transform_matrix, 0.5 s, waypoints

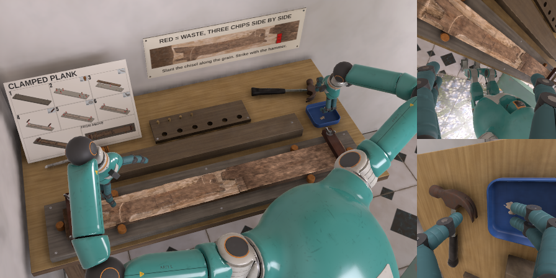R 481 -539 27, 35 -13 -93, -87 31 -38, 68, tips 0 -43 143, 12 41 144, -12 42 144. L 448 330 261, 2 -42 -91, 14 -90 42, 126, tips 0 75 145, 12 -74 147, -12 -75 147. Base. Camera -308 624 1376, 51 -39 -77, -61 -80 0
right matrix: -0.339 -0.873 0.351 0.481 -0.941 0.311 -0.134 -0.539 0.008 -0.375 -0.927 0.027; gripper: 0.068; thumb: 0.000 -0.043 0.143; index: 0.012 0.041 0.144; middle: -0.012 0.042 0.144
left matrix: 0.990 0.139 0.020 0.448 0.134 -0.897 -0.422 0.330 -0.040 0.421 -0.906 0.261; gripper: 0.126; thumb: 0.000 0.075 0.145; index: 0.012 -0.074 0.147; middle: -0.012 -0.075 0.147
base: 0.000 0.000 0.000

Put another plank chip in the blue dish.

right matrix: -0.339 -0.873 0.350 0.481 -0.941 0.312 -0.134 -0.539 0.008 -0.375 -0.927 0.023; gripper: 0.069; index: 0.012 0.042 0.144; middle: -0.012 0.041 0.144
left matrix: 0.990 0.140 0.019 0.448 0.135 -0.894 -0.427 0.330 -0.043 0.425 -0.904 0.261; thumb: 0.000 0.076 0.145
base: 0.000 0.001 0.000
